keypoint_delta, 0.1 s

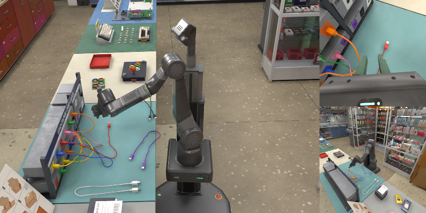R -355 1076 1585, -30 81 51, 87 0 50, 28. Base. Camera 1228, -2 54 84, 100 3 0

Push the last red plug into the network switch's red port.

R505520527517496524523495510 B500500500
